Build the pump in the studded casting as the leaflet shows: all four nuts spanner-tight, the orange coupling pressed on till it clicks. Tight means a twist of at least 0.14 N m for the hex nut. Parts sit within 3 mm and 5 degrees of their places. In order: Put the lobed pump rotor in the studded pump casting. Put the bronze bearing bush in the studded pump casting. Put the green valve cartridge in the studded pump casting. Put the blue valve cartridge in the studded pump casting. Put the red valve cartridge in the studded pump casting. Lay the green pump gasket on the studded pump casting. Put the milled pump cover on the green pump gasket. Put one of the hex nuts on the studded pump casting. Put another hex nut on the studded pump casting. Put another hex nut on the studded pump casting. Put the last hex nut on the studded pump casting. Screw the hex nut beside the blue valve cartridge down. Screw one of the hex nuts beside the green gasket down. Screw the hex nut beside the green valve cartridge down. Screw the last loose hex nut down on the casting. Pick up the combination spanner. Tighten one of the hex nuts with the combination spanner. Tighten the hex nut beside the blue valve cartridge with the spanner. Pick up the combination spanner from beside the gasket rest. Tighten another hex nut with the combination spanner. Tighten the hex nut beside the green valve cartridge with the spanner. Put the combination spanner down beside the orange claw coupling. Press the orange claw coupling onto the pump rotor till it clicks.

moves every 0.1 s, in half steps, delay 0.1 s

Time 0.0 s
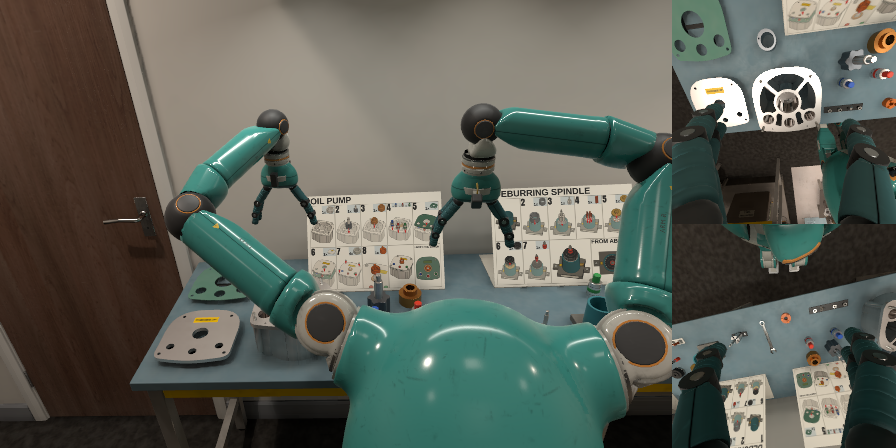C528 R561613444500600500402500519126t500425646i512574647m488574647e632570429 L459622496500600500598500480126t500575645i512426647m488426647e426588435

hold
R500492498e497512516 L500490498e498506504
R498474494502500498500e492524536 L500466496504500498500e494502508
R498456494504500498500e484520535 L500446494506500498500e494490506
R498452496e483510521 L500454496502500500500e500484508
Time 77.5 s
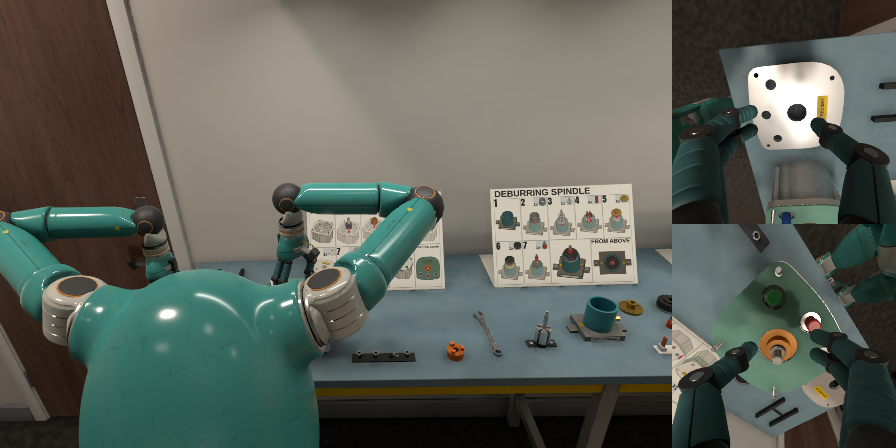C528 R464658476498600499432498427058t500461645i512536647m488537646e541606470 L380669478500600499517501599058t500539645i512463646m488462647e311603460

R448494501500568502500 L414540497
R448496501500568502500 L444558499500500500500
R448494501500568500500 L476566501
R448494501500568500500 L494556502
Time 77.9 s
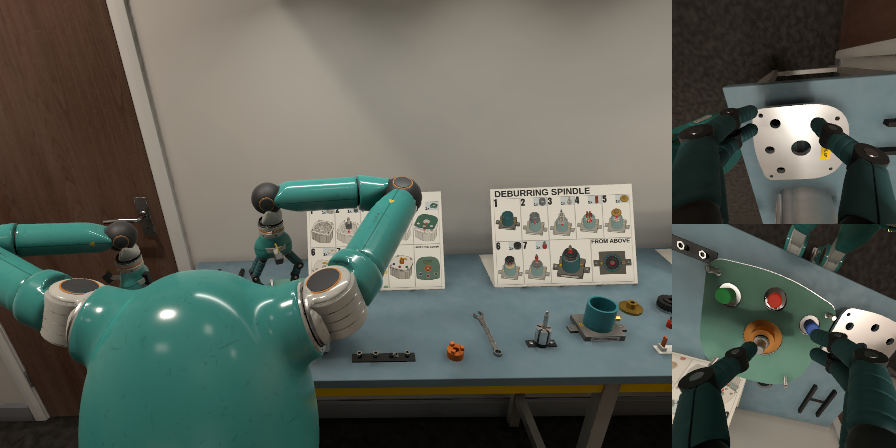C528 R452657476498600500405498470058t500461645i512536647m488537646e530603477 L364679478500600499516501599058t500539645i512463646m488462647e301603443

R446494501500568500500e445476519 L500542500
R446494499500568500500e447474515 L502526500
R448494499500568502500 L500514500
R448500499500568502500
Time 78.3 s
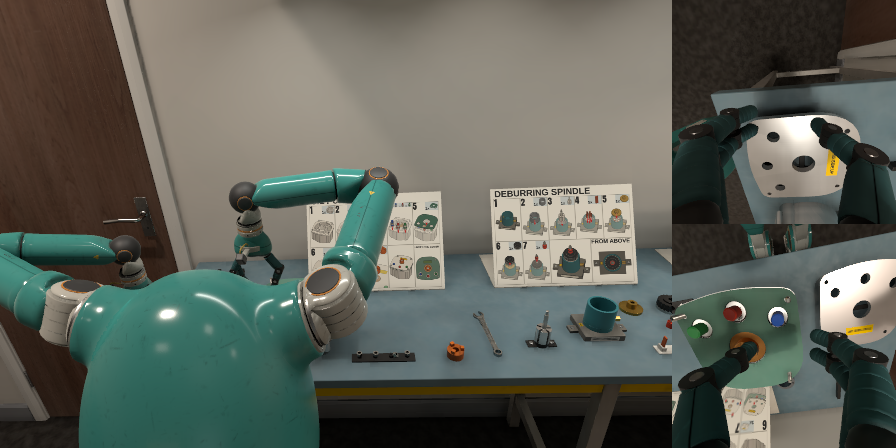C528 R441656476499600500402499521058t500461645i512536647m488537646e517598481 L364687478500600499516500599058t500539645i512463646m488462647e301607445

R448506499500566500500
R450514501500568500500
R454522501500568502500
R462534500500568500500e460496506
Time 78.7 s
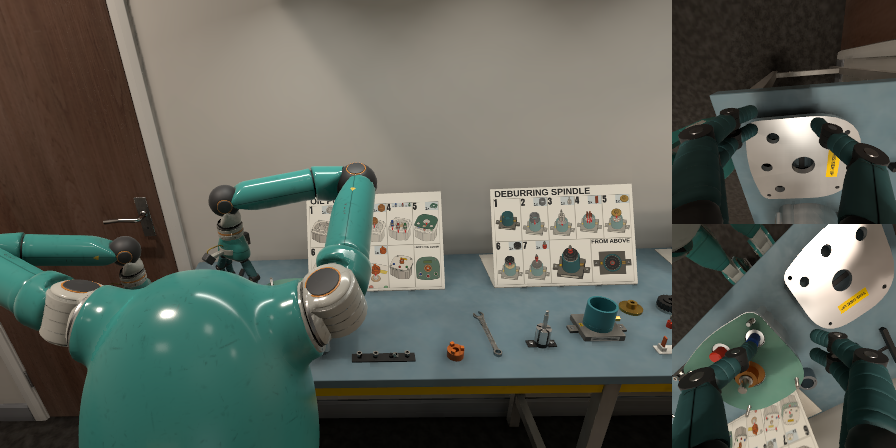C528 R429658476499600500425499566058t500461645i512536647m488537646e505595483 L364687478500600500516500599058t500539645i512463646m488462647e301608445

R470542500500568500500
R482548501500566500500
R490552499500568502500
R496552500500568502500
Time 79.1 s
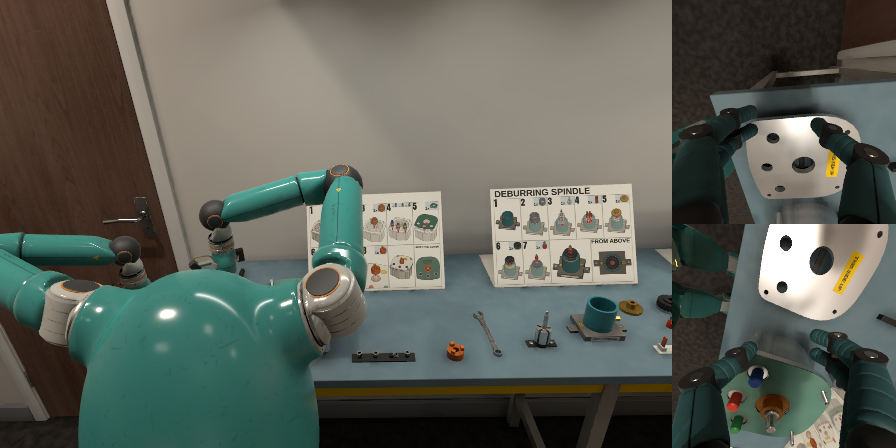C528 R424667476500600500467500594058t500461645i512536647m488537646e497597485 L364687478500600500516500599058t500539645i512463646m488462647e301608445

R500554500500566500500
R500556500500558500500
R500556500500546500500
R500550500500526500500e492520506
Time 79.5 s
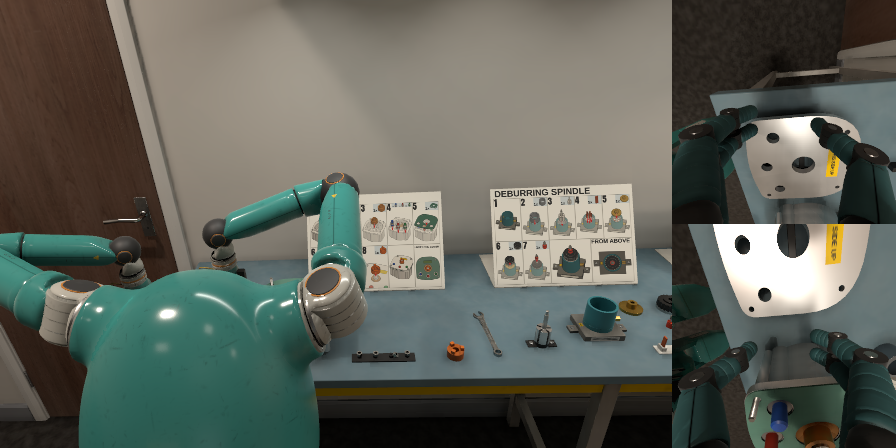C528 R423679476500600500513500599058t500461645i512536647m488537646e495602486 L364687478500600500516500599058t500539645i512463646m488462647e301608445

R500542500
R500526500
R500512500
hold
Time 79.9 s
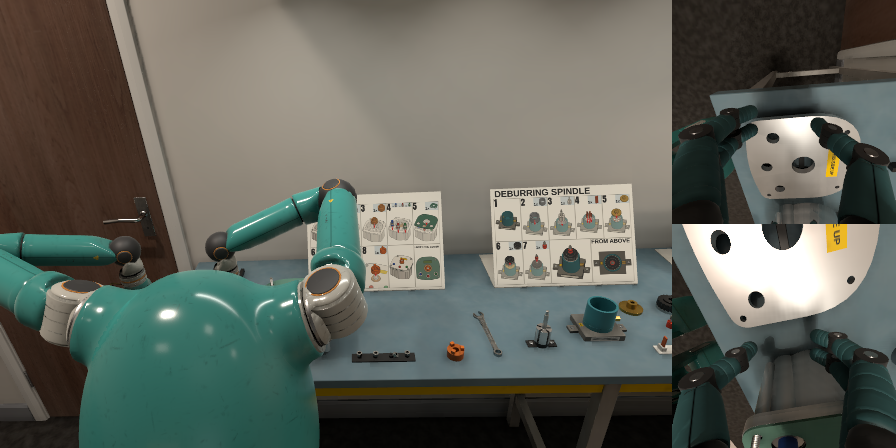C528 R423687476500600499520501598058t500461645i512536647m488537646e494606487 L364687478500600500516500599058t500539645i512463646m488462647e301608445

hold
hold
R502508500t500502500i500498500m500498500 L500508500t500497500i500502500m500502500e504496504
R502518498t500509499i500493499m500494499 L500518502t500491499i500507499m500507499
R500526496502500500500t500503500i500497500m500497500 L498528504502500500500t500496500i500503500m500503500
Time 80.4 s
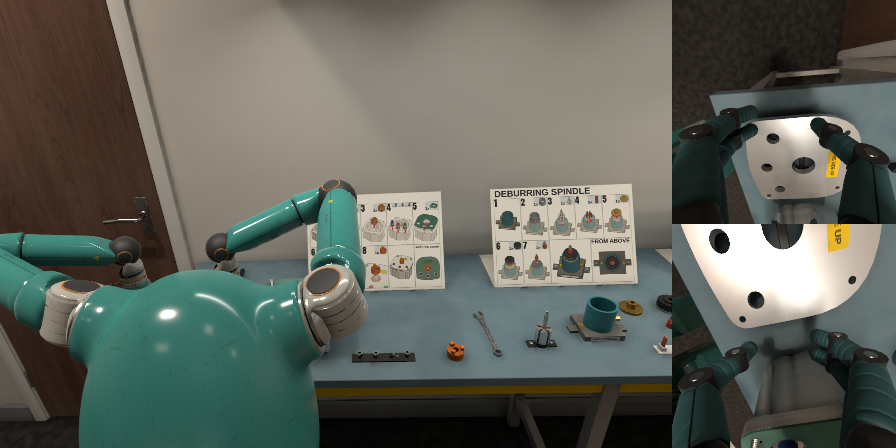C528 R423688476500600499520500598058t500462645i512536647m488537646e494607487 L364688478500600499516501599058t500538645i512463646m488463647e301607445

R498534496t500510499i500492499m500492500 L496536502t500490498i500508499m500509499
R500536498t500497501i500503501m500502501 L498536502t500503501i500498501m500498501
R500536500i500503500 L500536502500502500500m500498500
R500528500 L500530500t500506501
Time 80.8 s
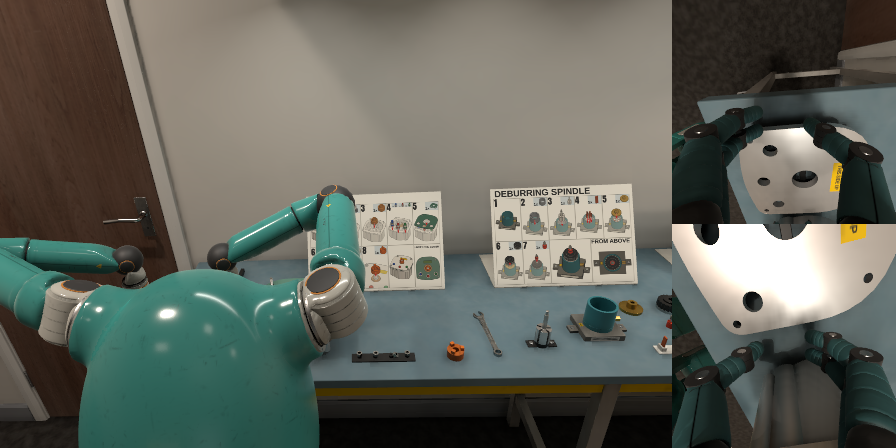C528 R423695475500600500520500598044t500469645i512530646m488531646e492611488 L364695479500600500516500599043t500530644i512470646m488469646e301610447

R498520500 L502522500m500498500
R490510499i500501500 L510510499
R482504501 L518502499
R480500501 L522500499
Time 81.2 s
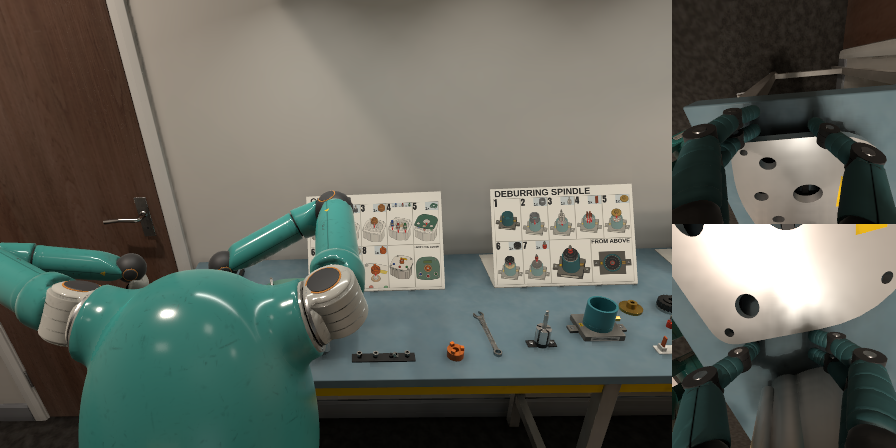C528 R422699475500600500520500598053t500464646i512535646m488535647e491614488 L364700478500600500517500599053t500536646i512466647m488465647e302613449

R476498501 L524500499
R472498502 L528500498
R470498502 L530498498
R470496502t500497500 L530496498t500502500
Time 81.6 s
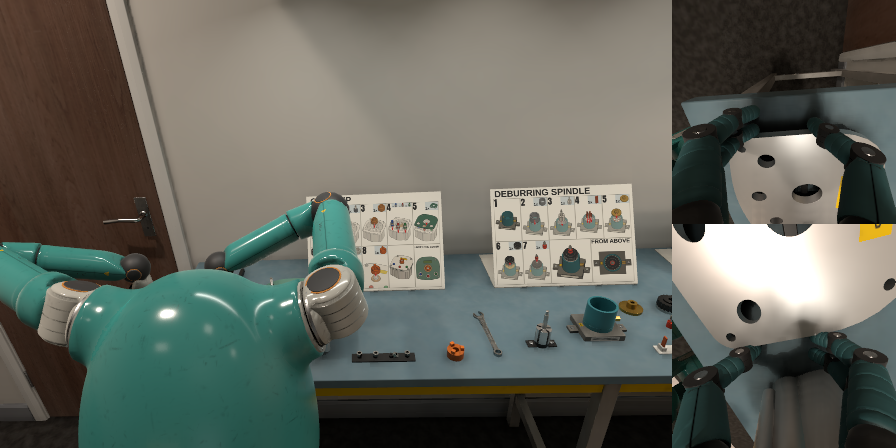C528 R422700475503600500519500598052t500466645i512535646m488535647e489615488 L365700479497600500516500599052t500535645i512466647m488464647e303614451

R500500500500500500500t500497500i500499501m500499500 L500500500500500500500
Ri500498501
Lt500503501
Ri500498500 Lm500501500
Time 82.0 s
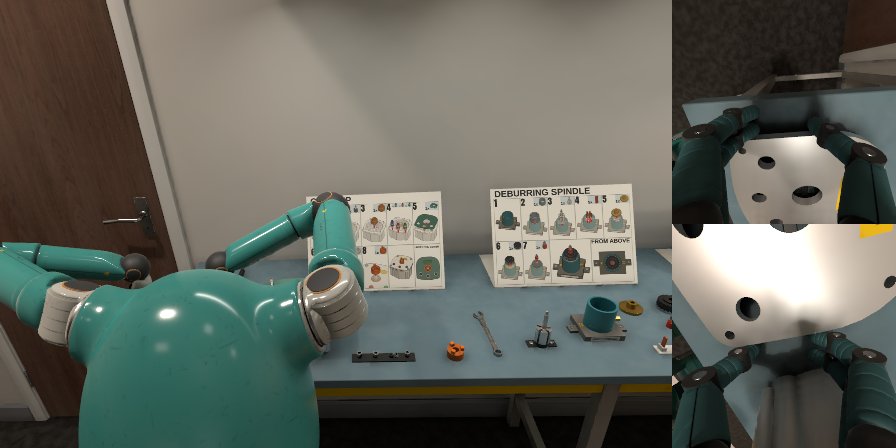C528 R422700475503600500519500598053t500464645i512535647m488534647e489615488 L365700479497600500516501599053t500536645i512466647m488465647e303614451

hold
R496500500
R494500500i500498499 L506500500t500501500
R490500499 L510500501m500502500
R486500501 L512500501
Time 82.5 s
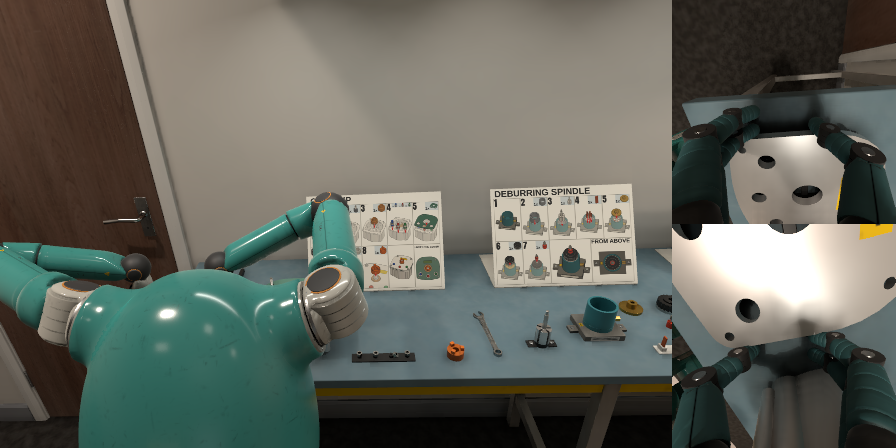C528 R422700475503600500519500598053t500464645i512534647m488534647e489615488 L365700479496600500516501599054t500536646i512466647m488465647e303614451

R484500501 L516500501
R482498499 L516498501
R482496499t500499501
R482494501 L516496499
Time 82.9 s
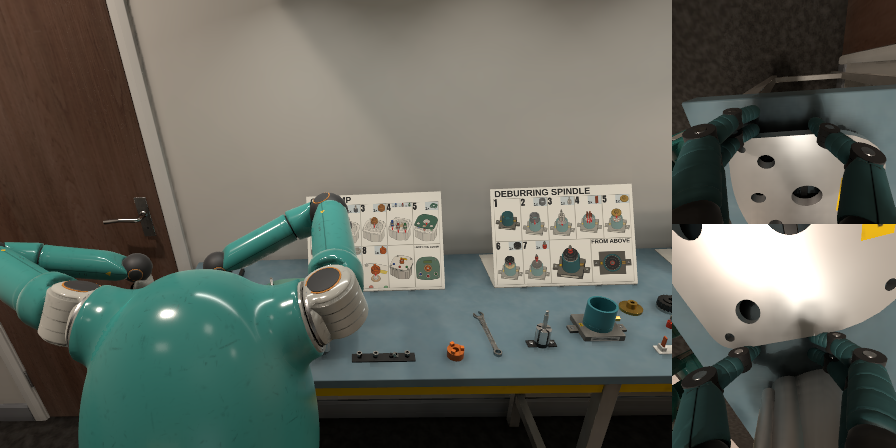C528 R422700475504600499519500598052t500465645i512535646m488534647e488615488 L365700479496600500515501599054t500536646i512466647m488464647e304615452

R484492501 L516492499t500502499m500503499
Rt500498500i500497500
hold
Lt500501500
hold
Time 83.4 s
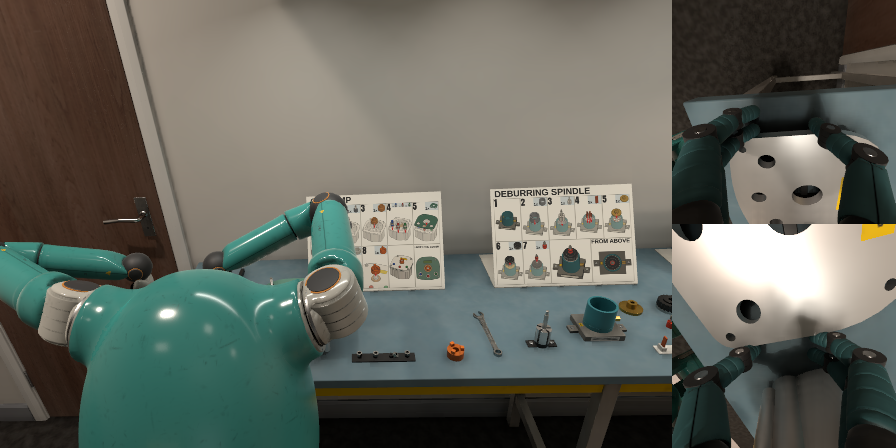C528 R422700475505600499520500598052t500465646i512535647m488534647e488615488 L365700479495600500515501599054t500536645i512466647m488465646e304615452

hold
R484490501t500498500i500496499 L516494501
R484488501 L516490501
R484486501 L516488499
R484486501t500497500 L516488499
R484484499 L516488499
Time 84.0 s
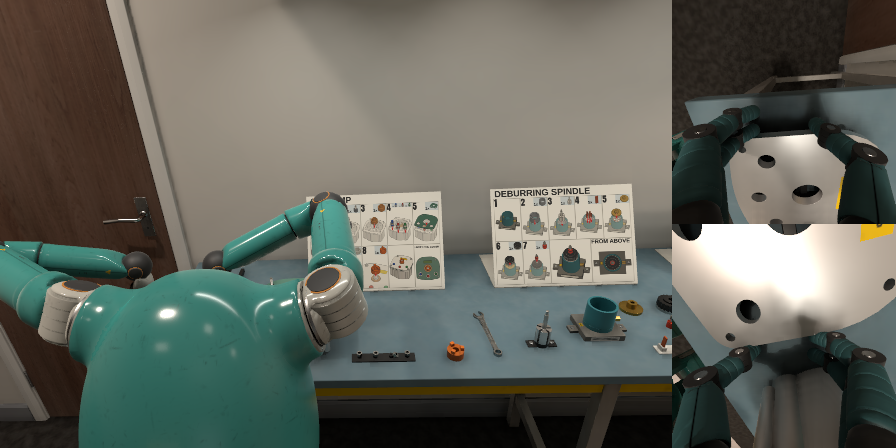C528 R422699475505600499520500598052t500465646i512535647m488534647e488614488 L365699479495600500515501599054t500537645i512466647m488465646e304614452

R484484499i500496499 L516486499
R482476501 L516478499
R482464501i500496499 L516466501t500500501
R484444499 L516450501
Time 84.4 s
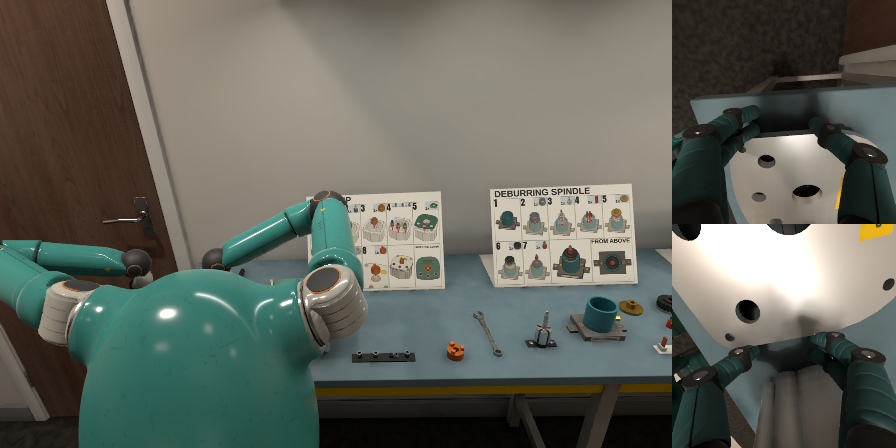C528 R422697475505600499520500598052t500465646i512534647m488534647e488613488 L365697479495600499515501599054t500536645i512466647m488465646e303613451

R484428499 L516434499m500503500
R482414499 L516416499
R482402501e503438488 L516404499
R484396499 L516400499t500501499
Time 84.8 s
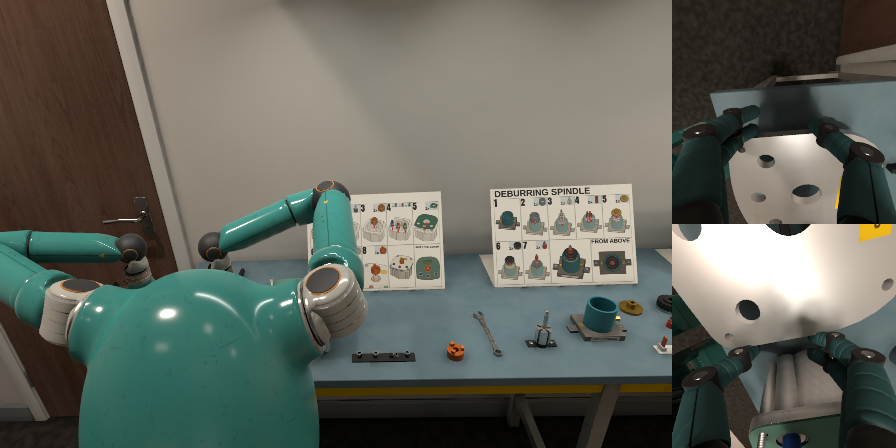C528 R422684475505600499520500598052t500465646i512534647m488534647e490606487 L365684479495600500515501599053t500536646i512466647m488464647e303607448

R484396499 L518400499
R502406500 L534410498m500504499
R526420502 L558424500e526476540
R552448501 L584450501e544482569
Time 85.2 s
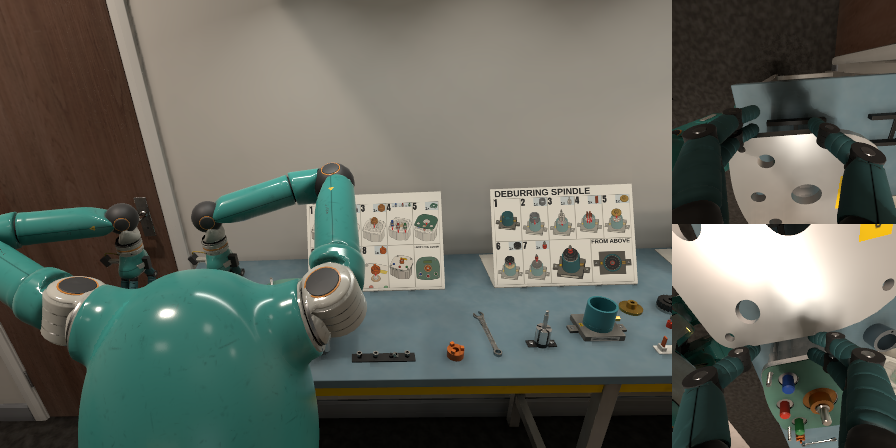C528 R423664475505600499519500598052t500465646i512534647m488534647e494594484 L367664479496600500515501599053t500536646i512466647m488464647e303600445

R572474502i500496498 L604476502
R580488501 L612490501m500505500
R580492501500502504500t500498500 L612494501
R580492501e590498465 L612494501500502496500
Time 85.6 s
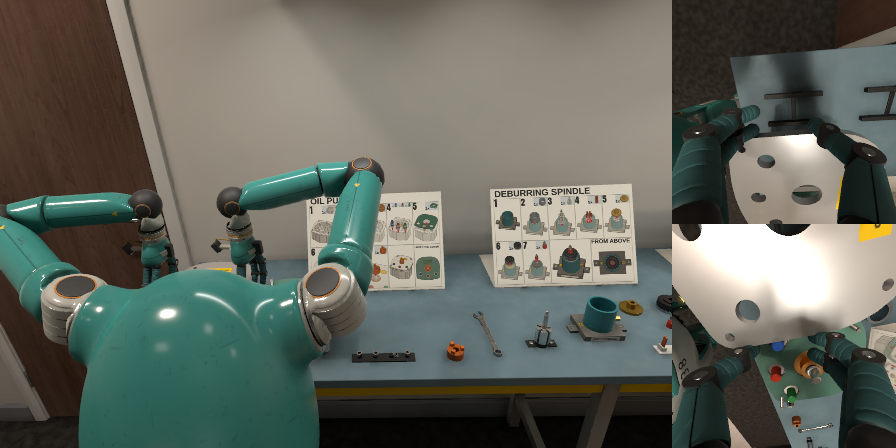C528 R441659475505600499519500598052t500465645i512534646m488534647e512592481 L384658479495600500516501599053t500536645i512466647m488464647e314599462

R580492501e591496457 L612494501t500501500m500505499
R580492501i500496499e587498451 L612492501
R580494503e587502445 L612492501
R582494503 L612494501
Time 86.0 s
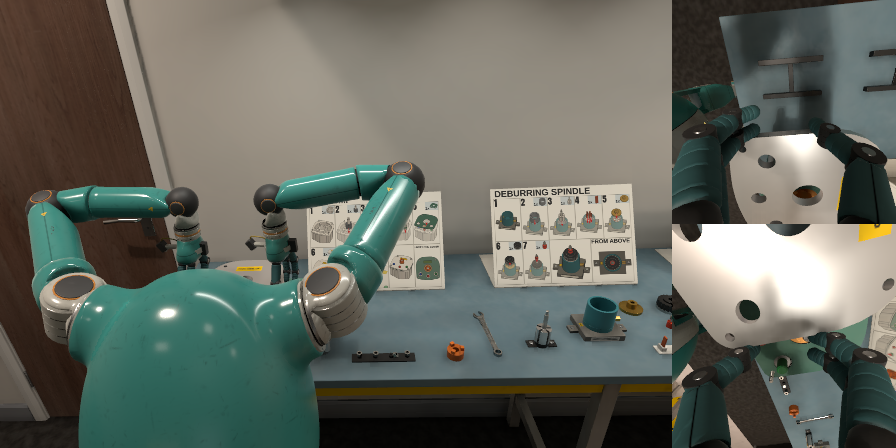C528 R461658475504600499520500598052t500465645i512534646m488534647e533592471 L404658480495600499516502599054t500536646i512466647m488465647e333599478

R582494501 L612494501
R574498500 L604498500
R562506502i500496500 L592504500
R536516502 L566514500
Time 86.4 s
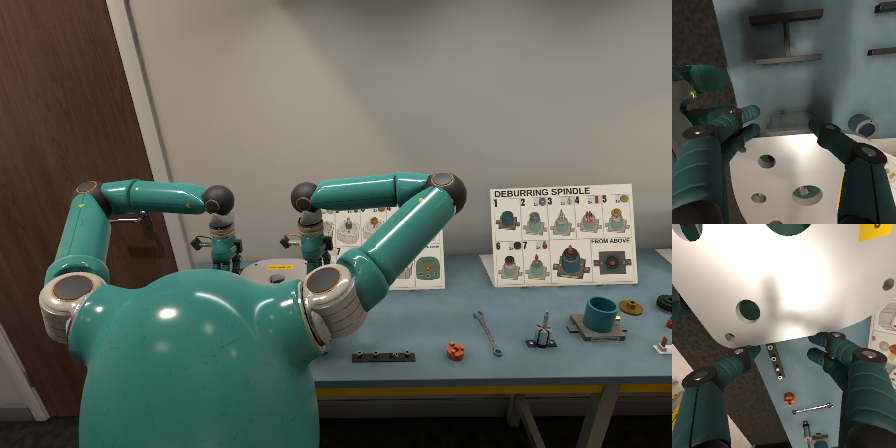C528 R481659476504600499521500598052t500465645i512534646m488534647e550594456 L425659480495600499516502599054t500536646i512466647m488465647e354599487

R508524500 L538524498
R490522501 L520520499m500504499
R486510501 L516508499
R484500501 L516500499t500500499
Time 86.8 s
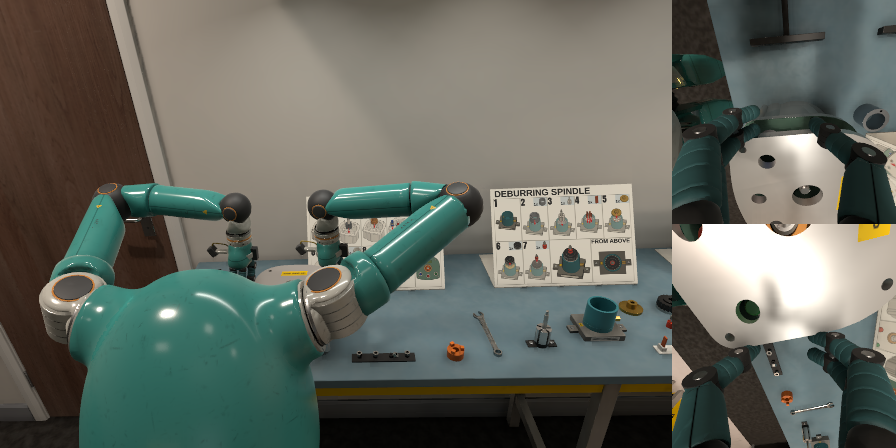C528 R488664476504600499521501598052t500465645i512534647m488534647e555597451 L432664480495600499516502599054t500537646i512466647m488465647e361602489

hold
hold
Ri500495499 Lm500504499
hold
R486496499506500504500 L516494497504500494500m500503499
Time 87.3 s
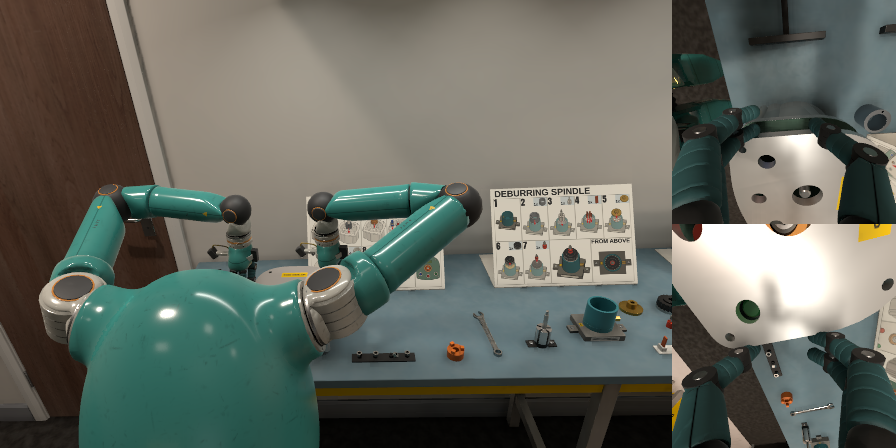C528 R488665476505600499520500598052t500465645i512534647m488534647e555598452 L432665480495600499516502599053t500536645i512466647m488465647e361603489

R486500497508500502500 L516498493506500494500
R486500497506498502500i500496498 L516500493506500494500
R486502499 L516500497t500500501
R486502501 L516500499
